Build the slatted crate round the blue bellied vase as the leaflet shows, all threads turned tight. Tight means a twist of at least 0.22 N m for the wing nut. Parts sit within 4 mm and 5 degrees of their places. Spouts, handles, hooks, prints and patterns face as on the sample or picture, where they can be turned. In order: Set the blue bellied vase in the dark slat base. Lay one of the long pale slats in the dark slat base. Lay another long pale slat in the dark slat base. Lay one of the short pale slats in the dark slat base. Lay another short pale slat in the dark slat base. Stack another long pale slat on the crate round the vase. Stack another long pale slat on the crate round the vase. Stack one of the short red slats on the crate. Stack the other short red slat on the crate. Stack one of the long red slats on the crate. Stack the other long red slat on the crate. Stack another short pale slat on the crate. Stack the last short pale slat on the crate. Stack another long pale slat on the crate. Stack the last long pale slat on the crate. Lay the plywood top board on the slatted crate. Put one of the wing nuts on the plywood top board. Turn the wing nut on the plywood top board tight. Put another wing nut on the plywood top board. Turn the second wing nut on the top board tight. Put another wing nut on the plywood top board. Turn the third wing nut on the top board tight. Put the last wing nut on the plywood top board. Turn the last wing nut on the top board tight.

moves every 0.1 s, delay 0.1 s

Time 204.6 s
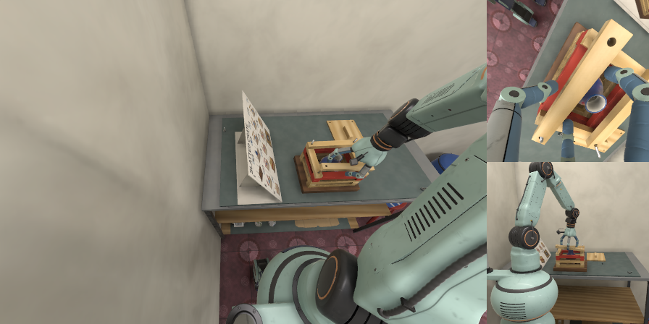C558 R594638331486599505493494600081t500477647i553531647m447531647e569514276

hold
Rt500505500i493496500m507496500
Rt500507499
Rt500507499i493496501m507496501
Rt500508498i493496500m507496500
Rt500508498i493496500m507496500
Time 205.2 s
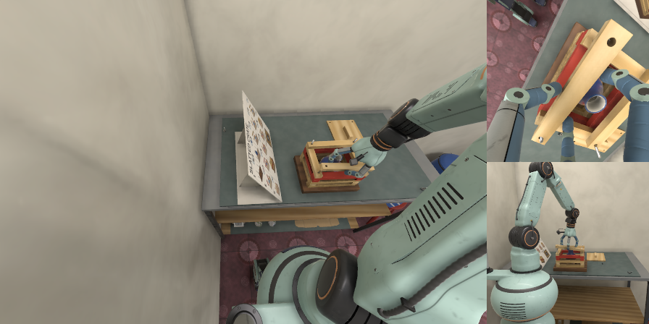C558 R594638331486599505493494600068t500483646i547527647m453527647e569514276

Rt500508498i493496500m507496500
Rt500508497i494497500m507496500
Rt500508497i494497500m506496500
Rt500508497i494497500m506496500
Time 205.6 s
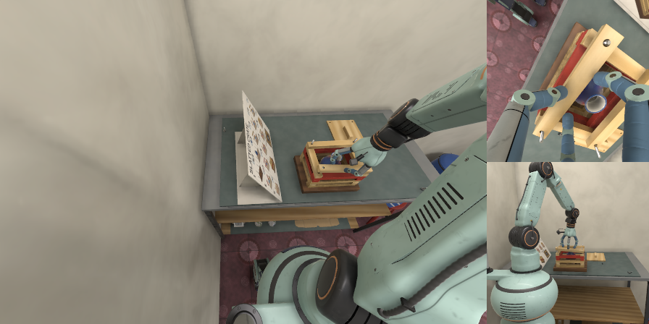C558 R594638331486599505493494600050t500492644i540523647m460523648e569514276

Rt500507497i495497500m506497500
Rt500507497i495497500m505497500
Rt500507497i495497500m505497500
R501499501t500491503i493496499m507496499
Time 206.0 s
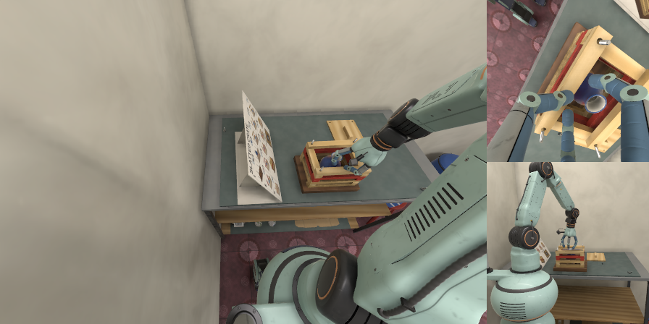C558 R594638331486599505493494600036t500501640i534520647m467519648e569514276

R505492507500497500500t500465508i497498499m502499499
R510486516500494499500
R517485530499490497500t500474504
R523488542499486496500t500489500
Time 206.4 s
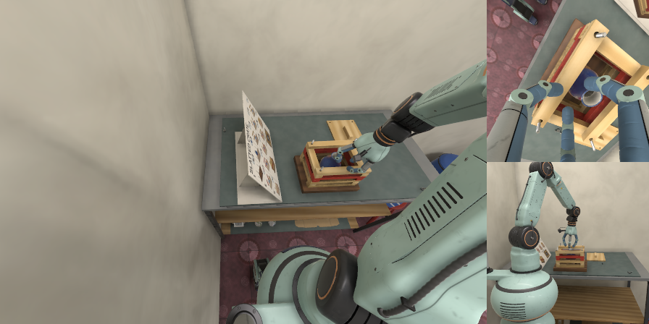C558 R596635334486599504489494599043t500477646i529517646m471517647e570514277

R527492548499481496500t500493500
R528494550499478495500t500498499
R529497551500476494500
R529500550501475494500
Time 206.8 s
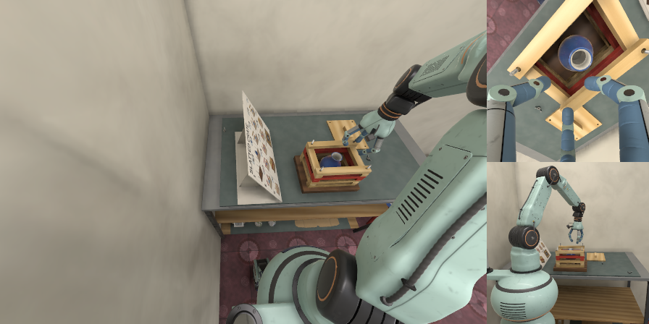C558 R607631354492600499462498592052t500465647i529517646m470517647e575523289

R529504551501473494500
R528507550502473493500
R528511549504472493500
R528515549504471493500
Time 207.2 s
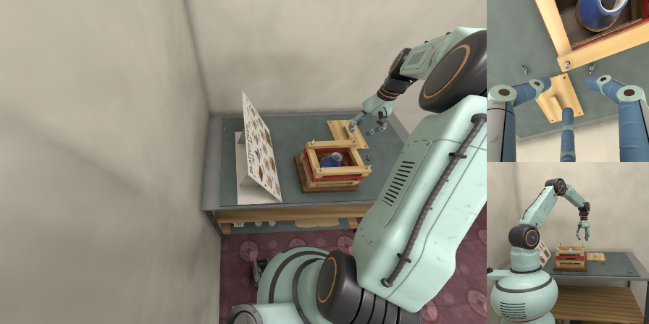C558 R620632376501600498429502570052t500466647i529517646m470517647e582538304

R527520547504472494500
R526526545505474495500
R524534540506475495500
R521540535506476496500
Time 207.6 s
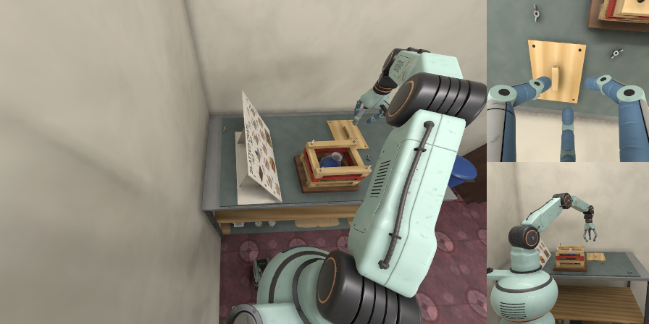C558 R632640397508600505407506535052t500466647i529517646m470517647e589560317

R517545527505479496500
R512548520504483497500
R507543512504487498500
R504536506503491499500
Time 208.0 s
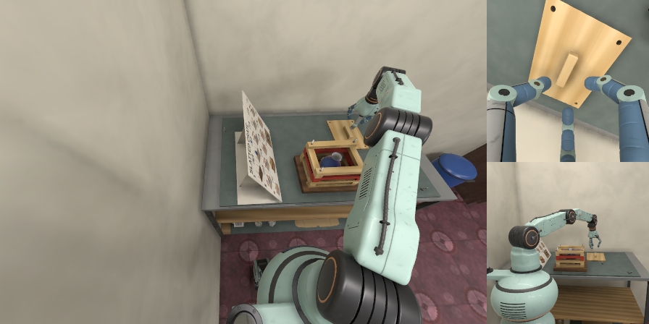C558 R639659409510598514401509504052t500466647i529517646m470517647e594585323

R502519502502496499500
R501506501501499500500
hold
R500501500
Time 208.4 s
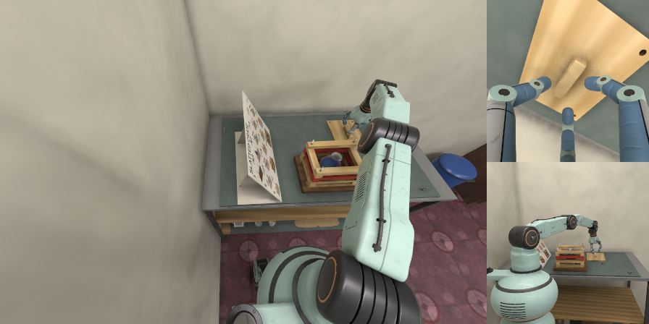C558 R640669411509598518401510496052t500466647i529517646m470517647e595592323

hold
hold
R499508500
R499516500
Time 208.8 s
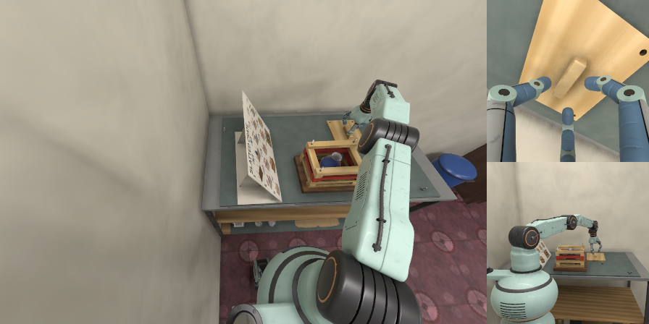C558 R640669411509598518401510496052t500466647i529517646m470517647e595592323

R499518500
R500515500
R500508500
hold
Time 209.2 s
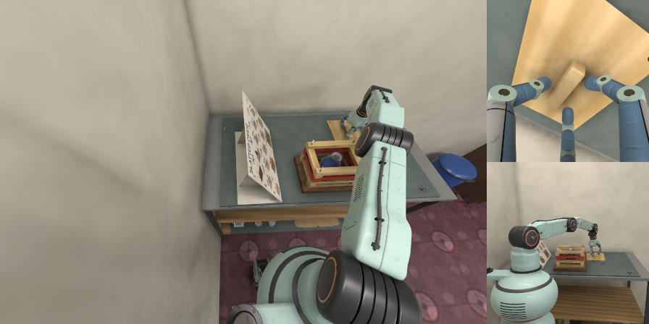C558 R640676410509598518401510496052t500466647i529517646m470517647e595596324

hold
Rt500505501i497498501m503498501
Rt500504501
Rt500504501
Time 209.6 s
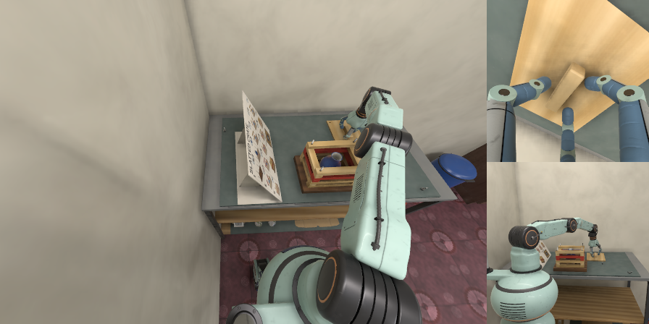C558 R640677410509598518401510496051t500467647i529517646m471517647e595596324

Rt500504501i497498501m503498501
Rt500504501i497498501m503498501
Rt500504501i497498501m503498501
Rt500504501i497498501m503498501
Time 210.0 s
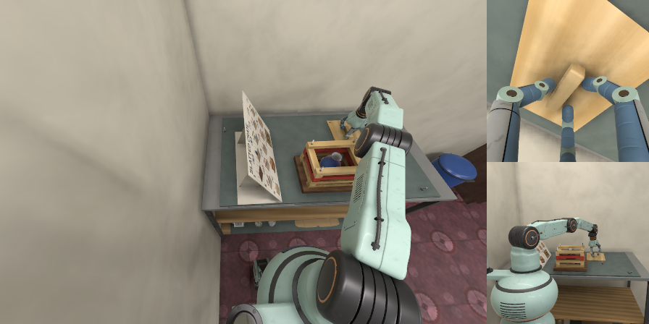C558 R640677410509598518401510496042t500473648i525515648m474515648e595596324

Rt500504501i497498501m503498501
Rt500505501i497498501m503498501
Rt500505501i497498501m503498501
Rt500506500i496498500m504498500
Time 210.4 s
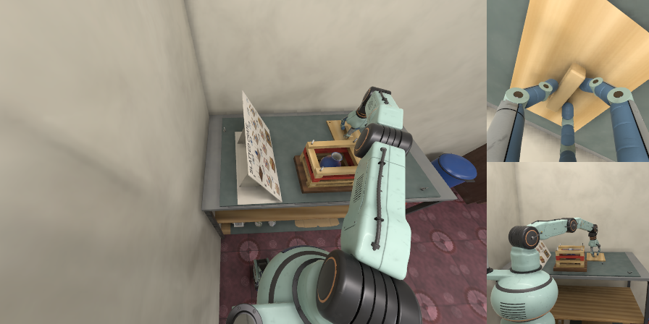C558 R640677410509598518401510496034t500477650i522513649m477513649e595596324

Rt500507499i496498500m505497499
R500498500t500508498i495497499m506497498
R500487500t500507498
R500473499i497496499m503496499
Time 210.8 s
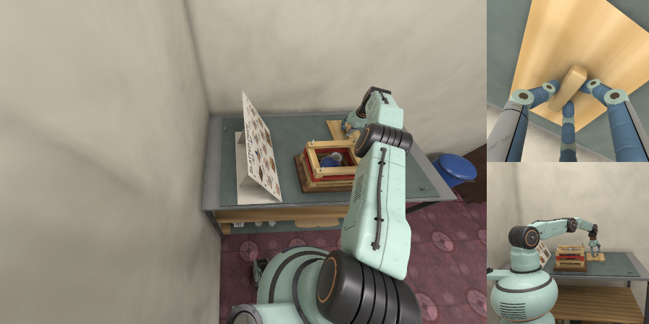C558 R640676410509598518401510496028t500480651i519513650m481512650e595596324

R498460497i499496499m500496499
R494451495i501496500m499496500
R490445493
R486445490500501500500
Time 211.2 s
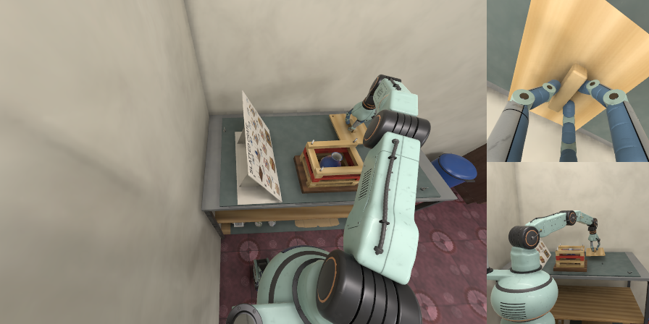C558 R639661409509598518401510496027t500480651i518512650m482512649e594581322

R481449485500508500500
R476451482499515500500
R471456478499521501500
R467461476500526501500
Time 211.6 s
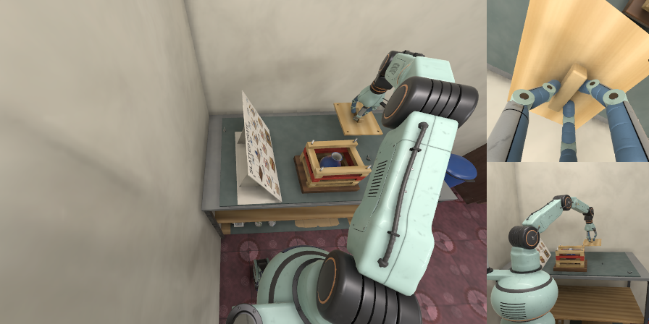C558 R631638403512598517401510508027t500480651i519512650m481512650e587556316

R464467473500529500500
R461472471499532500500
R458478469499534501500
R456483468500536501500
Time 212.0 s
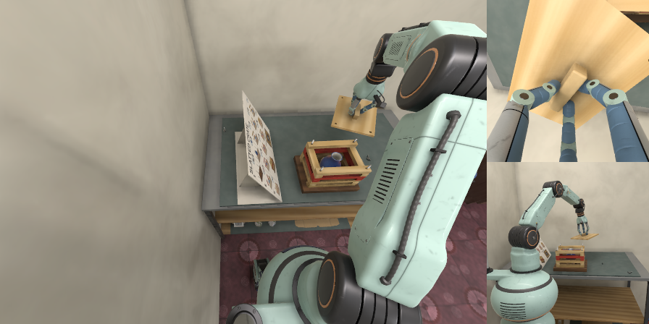C558 R616623392518598511413510548027t500480651i519512650m481513650e575537306

R455489467500536500500
R456495467499534500500
R455500467499533501500
R456505467499531501500
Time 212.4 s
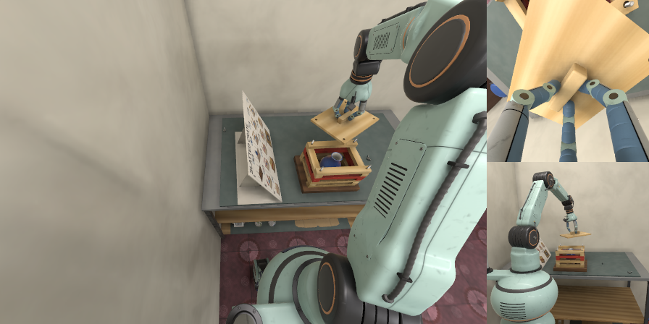C558 R596618377521598502449509586027t500480651i519512650m481512650e564525297

R459512470499527501500
R464518474499522501500
R475520482500515500500
R486519490500509500500
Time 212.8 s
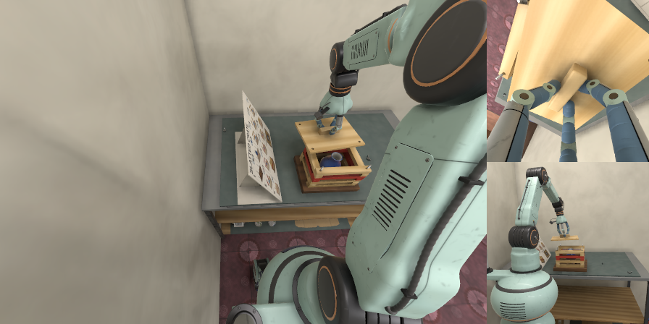C558 R579622363520598493487510599027t500480651i519512650m481512650e557520291

R494512496499505501500
hold
hold
hold
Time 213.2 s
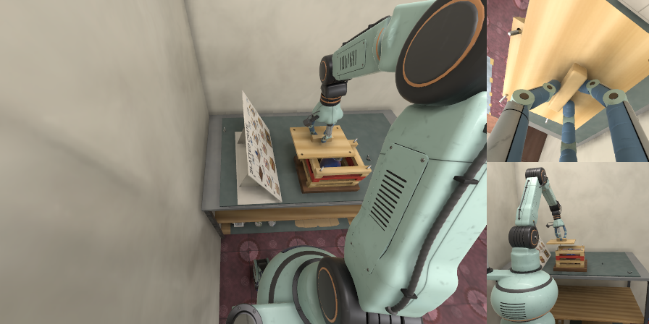C558 R575628360519598491496510599027t500480651i519512650m481513650e556521292

R509500495501500500500
R517500491
R521499489502500501500
R521499488
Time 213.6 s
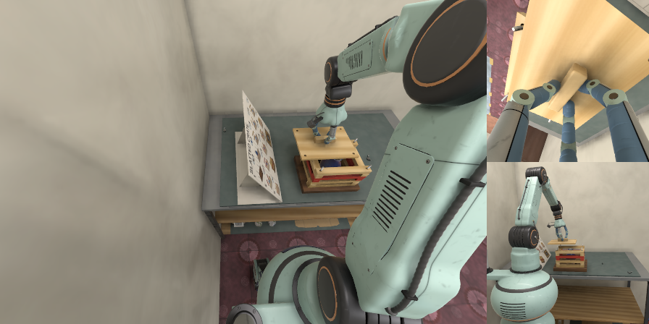C558 R579628358519598492496509600027t500480651i519512650m481513650e557520290

R521499488502499500500
R521500489
R520500489501500500500
R519500490501500501500
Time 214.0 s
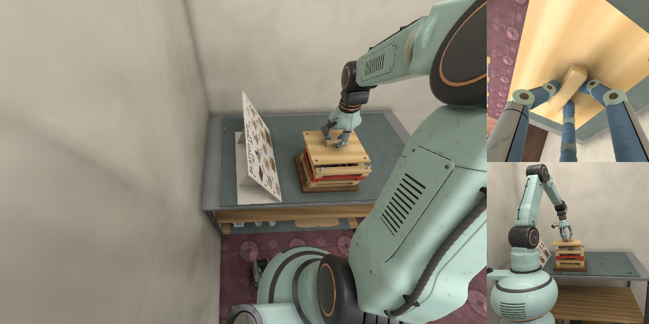C558 R588628353518598495495506600027t500480651i519512650m481512650e561518286

R514502492501500500500
R509505495
R504504498
hold
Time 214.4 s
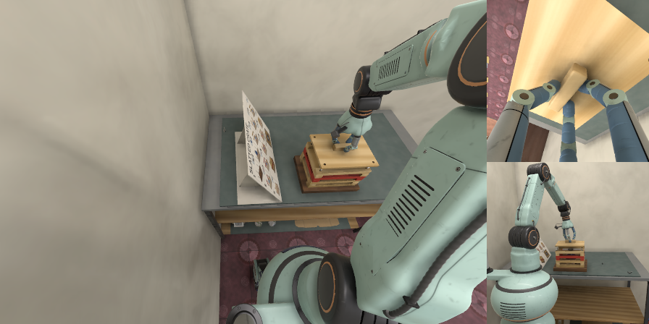C558 R594629350517598496496505600027t500480651i519512650m481513650e563517284

hold
R500501499501500501500
R500504499
R500505499
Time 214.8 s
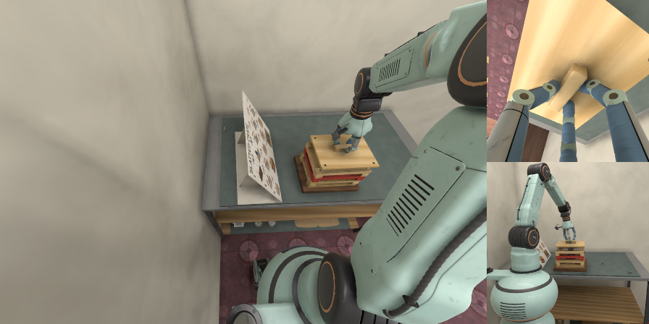C558 R595630350517599497495504600027t500480651i519512650m481513650e563517284

R499505500
R500506500
R500507500
R500504500
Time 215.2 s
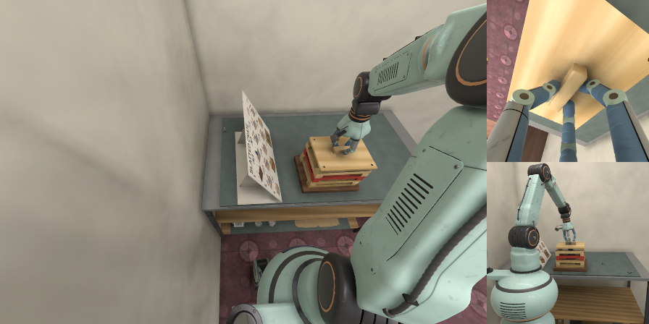C558 R595632349517599497496504600027t500480651i519512650m481512650e563518285

R500501500
hold
hold
R500503500
R500506500
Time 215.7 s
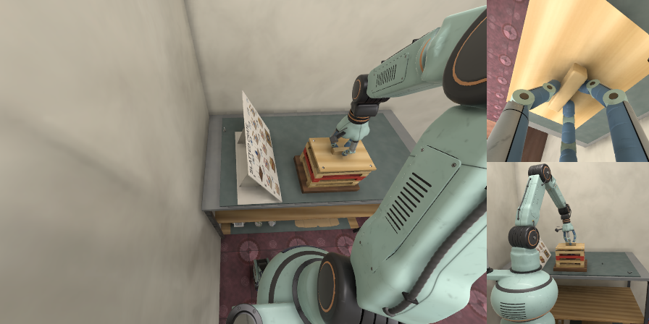C558 R595634349517599497496504600027t500480651i519512650m481512650e564518286

R500508500
R500507500
R500504500
hold
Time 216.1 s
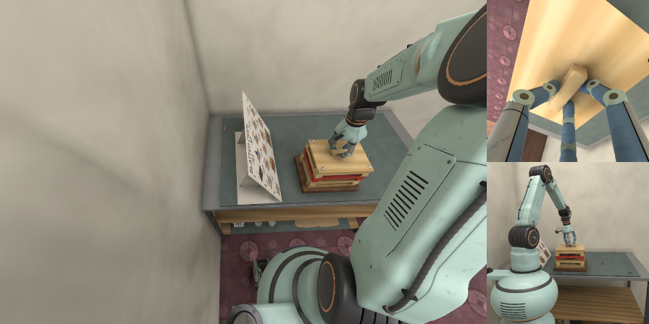C558 R595637349517599497496504600027t500480651i519512650m481512650e564519288

hold
Rt500496499i504502500m497502499
Ri503502499
hold
Rt500496499i504502500m495502500
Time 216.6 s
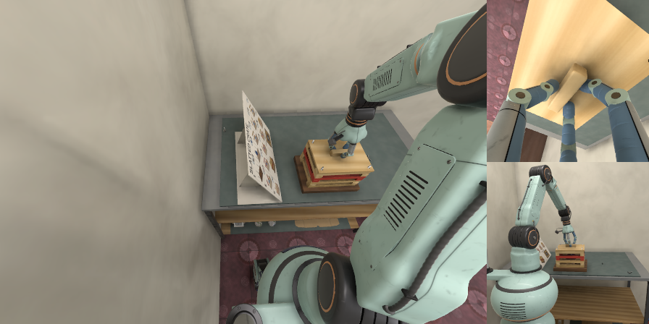C558 R595637349517599497496504600032t500477650i521514650m479514649e564519288

Rt500496499i504502500
Rt500496499i503501499m496501499
Rt500496499i503501499m497501499
Rt500496499i503501499m497501499
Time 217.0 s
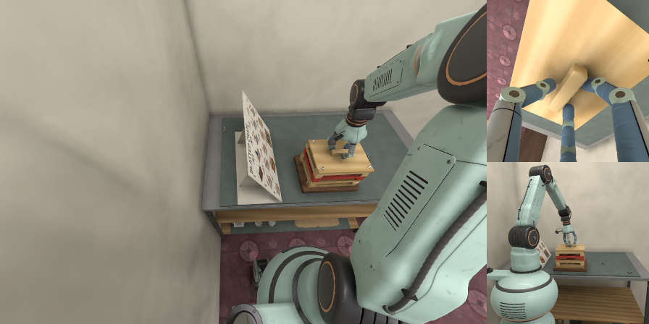C558 R595637349517599497496504600041t500473649i525515649m475515648e564519288

Rt500496499i503501499m497501499
Rt500496499i503501499m497501499
Rt500496499i503501499
hold
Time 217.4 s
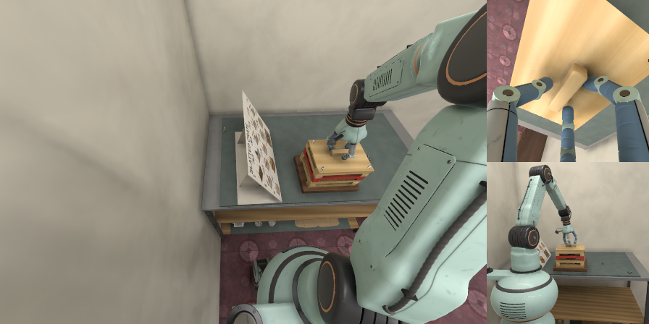C558 R595637349517599497496504600048t500468647i528516648m472516647e564519288

R500498500t500509500i492495499m507496500
R500487500t500513500i488493499m511494500
R502476501t500513499i488493499m511493499
R514474505500497501500t500504498i495497498m505497498
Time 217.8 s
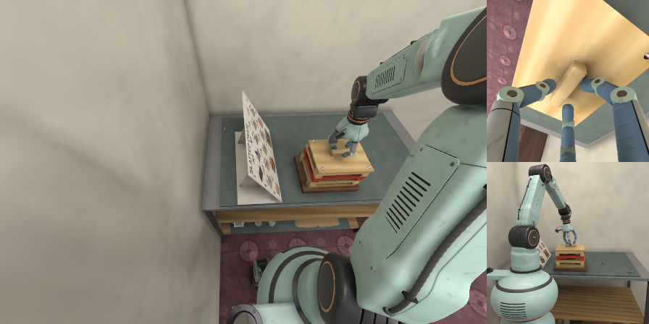C558 R595633350517599497496504600033t500476647i521512647m478513647e564518286

R529478511500493501500t500507497i492495496m508495496
R543489518500489502500t500502499i498499499m502499499
R551500522500485502500t500505500i495497499m505497499
R555508523500481503500t500505499i493496498m507496498
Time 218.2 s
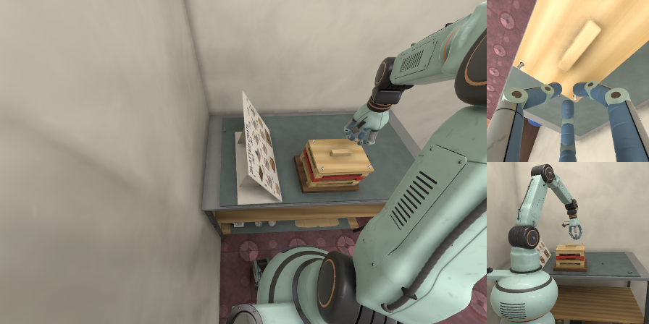C558 R609626356514599499483504598019t500482645i515508645m485509645e568519286

R555513522500479503500t500506498i492496497m508495497
R552519521500479503500t500497501i504502502m496502502
R550525520500478503500t500495502i506504503m494503503
R548532519500477502500
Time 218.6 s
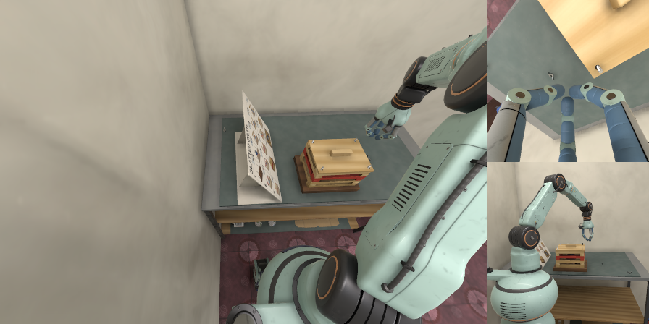C558 R632632365508600502453502588011t500485645i511506644m488506644e582530296

R543537518499477502500
R536544516499478502500
R530550513499479502500
R523554510499481502500
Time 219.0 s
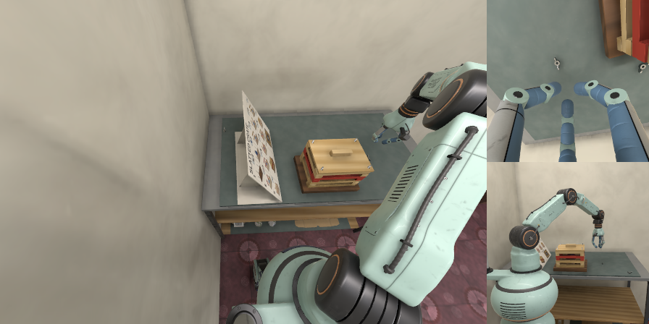C558 R650650372503600502426501567020t500481646i515509646m484509646e597550306

R516554507499484501500
R508546504499489501500
R503536502500493500500
R501519501500497500500
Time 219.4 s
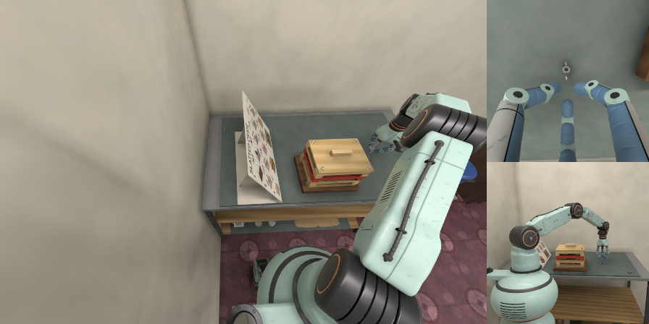C558 R656671375500600500414500550021t500481646i515509646m484509646e606572312

hold
hold
hold
R500507500
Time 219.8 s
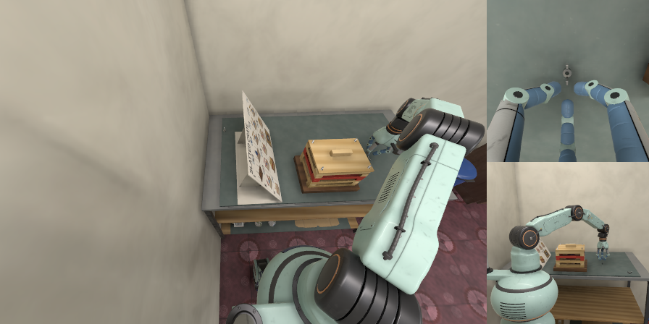C558 R656674375500600500413500549021t500481646i515509646m484509646e607575313

R501514500
R501516500
R500513500
R500508500501499499500
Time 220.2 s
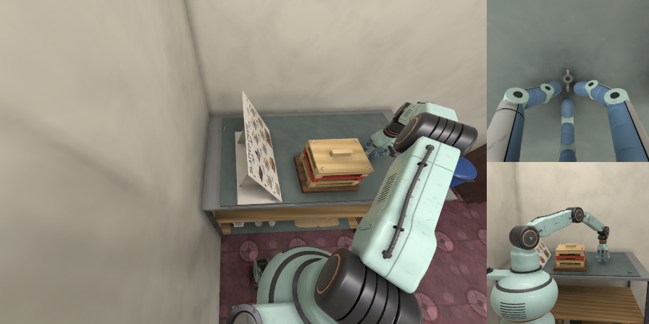C558 R656679375500600500413500549021t500481646i516509646m484509646e607579313

R500502500
R500499500500500500500
hold
hold
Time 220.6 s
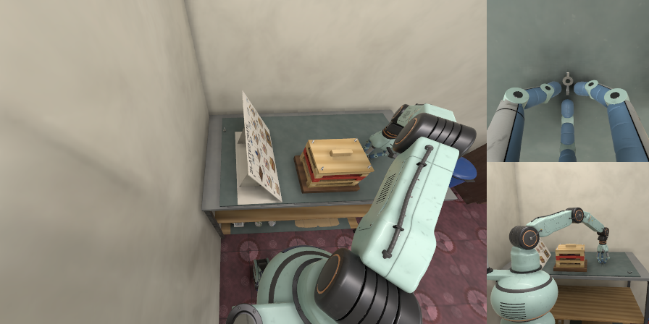C558 R656680375500600500413500548021t500481646i516509646m484509646e607579314

Rt500503501i498498500m499501500
Rt500505499i494497497
Rt500506499
Rt500507497i494497497
Rt500506498i495497497
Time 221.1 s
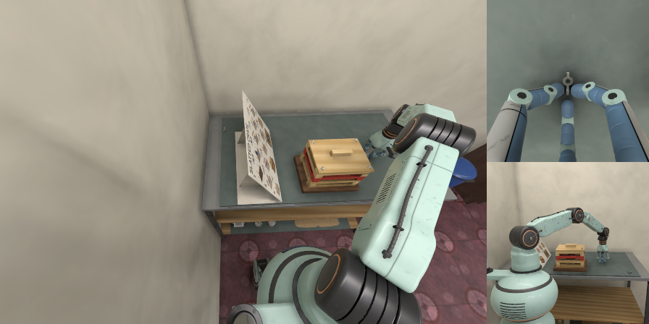C558 R656680375500600500413500548014t500486646i511507644m483510646e607579314

Rt500506498i495497497
Rt500506499i495497497
Ri495496496
Rt500505499
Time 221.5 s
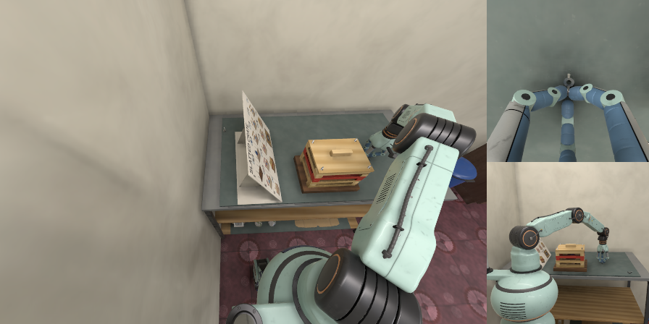C558 R656680375500600500413500548008t500492644i507506642m483510646e607579314

Rt500506498
hold
hold
R500497500i496494497
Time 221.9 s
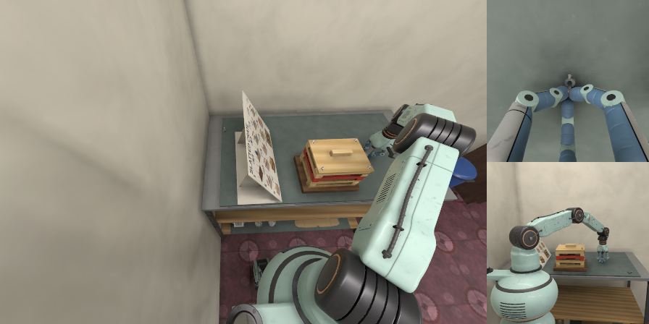C558 R656680375500600500413500548007t500494645i507507642m483510646e607579314

R500493500
R500488500
R499484499
R496479499500496500500
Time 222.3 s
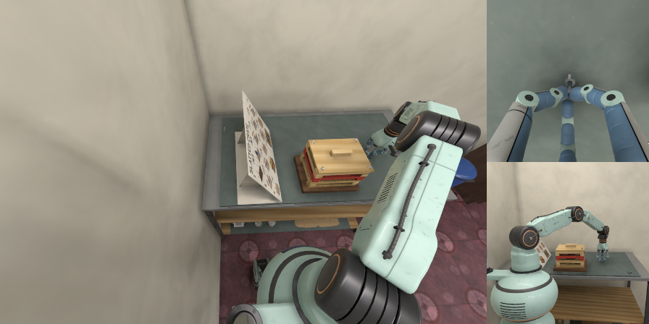C558 R656676375500600500413500548007t500494645i507507642m483510646e607577313

R493473499500490499500
R485465498500482499500
R477459497500476498500
R470457496500470498500
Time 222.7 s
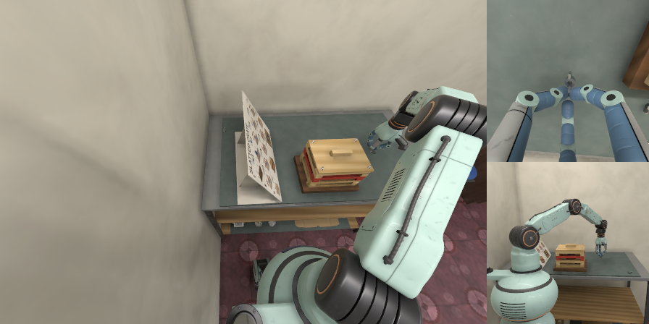C558 R651663374502600501405501530007t500494645i507507642m483510646e603566311

R466456495501465498500
R465458495501463498500
R464461495501463498500
R461462495501463499500
